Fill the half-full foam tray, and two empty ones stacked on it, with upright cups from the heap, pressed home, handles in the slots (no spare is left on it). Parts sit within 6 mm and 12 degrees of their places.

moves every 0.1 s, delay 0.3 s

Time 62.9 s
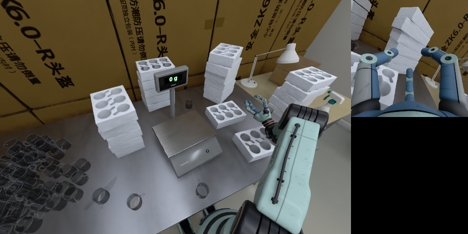C548 R619634409460474588591494540056t500465646i532518647m468518646e606583318 E478547

R470507518480496462500t500503499i496497499m503498499
R473508511479493462500t500499501i501500501m499500501
R478509502479489464500t500500501m500500501
R480510496478486465500t500499501m499500501
R484510490477484467500
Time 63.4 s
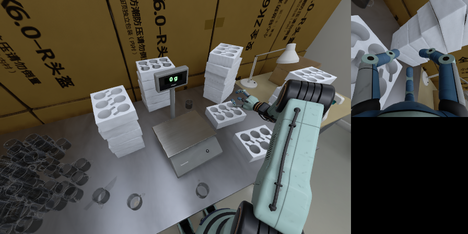C548 R602638422460531586572453551047t500468646i527515646m472516646e590560319 E478547

R486511484476482468500
R489512478476479471500
R491513474474477474500
R493514471473477477500
R495514471474478480500
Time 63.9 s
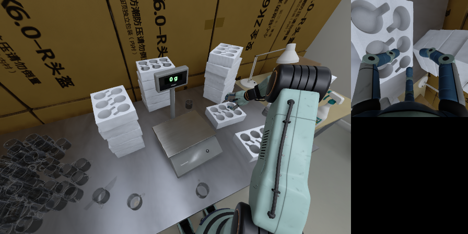C548 R593645416475581553519450585050t500467647i529516647m471516647e576548318 E478547

R496512474477482485500
R497510479481486490500
R498507487488492495500
hold
hold
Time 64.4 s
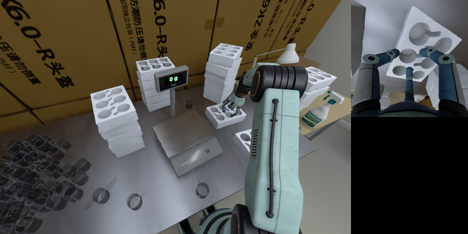C548 R591652401497600507470492595050t500467647i529516647m471516647e568550322 E478547

hold
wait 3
R499501499
hold
hold
hold
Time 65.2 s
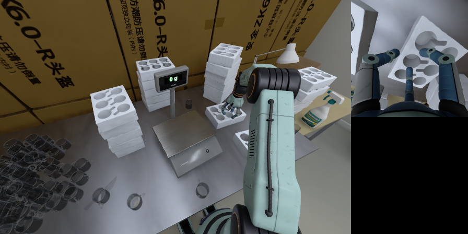C548 R590653398500600500466500594050t500467647i529516647m471516647e566553324 E478547

R498511499500499500500
R496521498
R497526498
R499525499
R500521500
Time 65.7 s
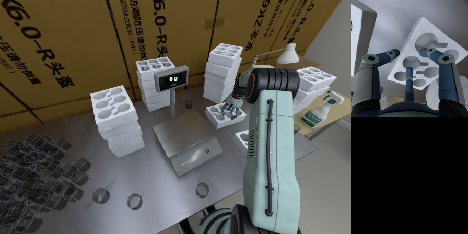C548 R589657398500600500465500594050t500467647i529516647m471516647e566553325 E478547

R500515500
R500507500
hold
R500500500
hold
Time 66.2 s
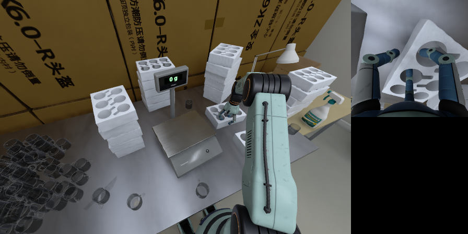C548 R589668397500600500465500594050t500467647i529516647m471516647e567559327 E478547

Rt500507500i494497500m505497500
Rt500513500i489494500m511494500
Rt500513500i488494500
Rt500512500i489494500m511494500
Rt500503500i494497500m505497500
Rt500503498i496497498m503498498
Rt500507496i491494495m508495495
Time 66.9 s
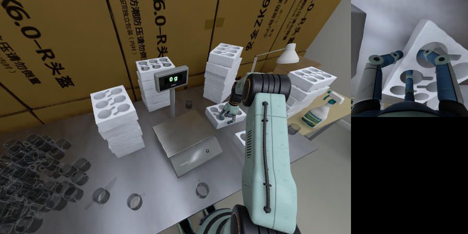C548 R589668397500600500465500594031t500478647i521512647m479512647e567559328 E478547

Rt500511494i487492492m512493493
R500498500t500512495i486492493m513492494
R500489500i487492493m513492494
R500478500
R500466500
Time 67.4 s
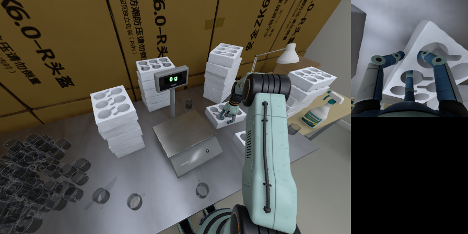C548 R589668397500600500465500594026t500479647i518511647m481511647e567559328 E478547

R502459499500501500500
R508454495500505500500
R515455490500512500500
R518469486500521500500
R519485485499528500500
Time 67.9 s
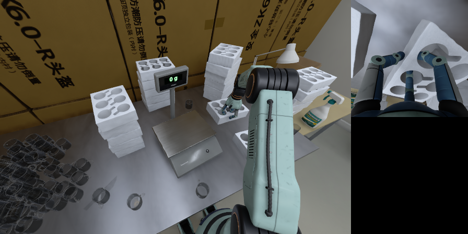C548 R589654397500600500466500594025t500480647i517511647m481511647e566552324 E478547

R517495487499530500500
R515498488500531500500
R514500488500531500500
R515500488500531499500
R514500489499530499500i488491494
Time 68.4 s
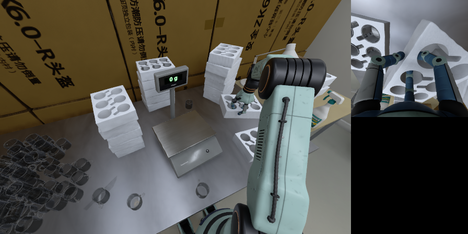C548 R598640390500600500506500600025t500480647i517511647m481511647e568543317 E478547

R514500489500531500500
R514501488500531500500
R514501488500531500500
R515501488500531499500
R514501489500531499500
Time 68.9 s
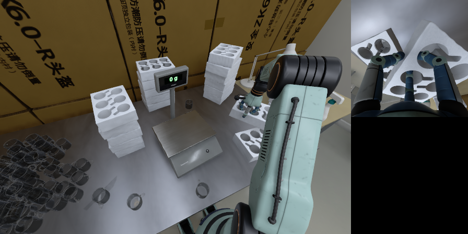C548 R606640384500600500561500579025t500480647i517511647m481511647e572541314 E478547

R514501489500531500500
R514501488500531500500
R514500488500531500500
R514500489500532499500
R514501489499531499500
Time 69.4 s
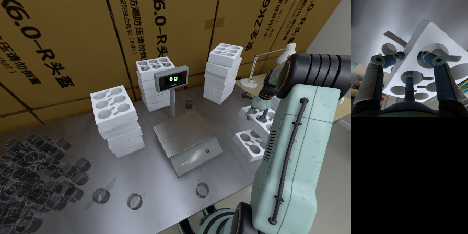C548 R614640378500600500595500532025t500480647i517511647m481511647e575539311 E478547

R514501488499531500500
R514501488500531500500i488490494m512491494
R515501489500531499500
R514500489500530499500
R514500488500531500500
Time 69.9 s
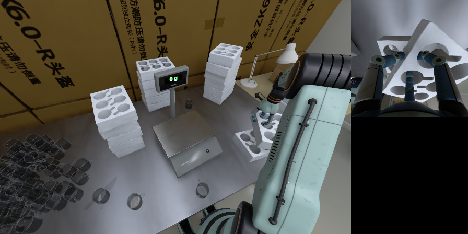C548 R622641371500600500596500473025t500480647i518511647m481511647e578538308 E478547

R514501488500531500500
R514502489500531500500
R514501489500531499500
R512500490499528499500
R507500494500517500500
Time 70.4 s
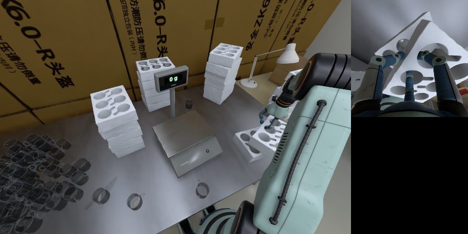C548 R630641365500600500565500424025t500480647i518511647m481511647e582537306 E478547

hold
hold
hold
hold
hold
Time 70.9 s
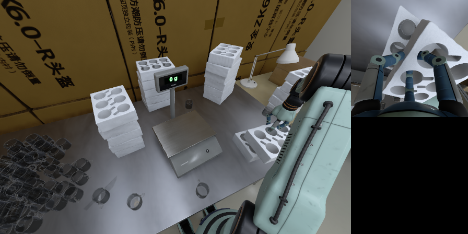C548 R634642361500600500530500405025t500480647i518511647m481511647e584537304 E478547

R501499500
hold
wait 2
R497503509499500500500
R493507519
R491510526499499501500
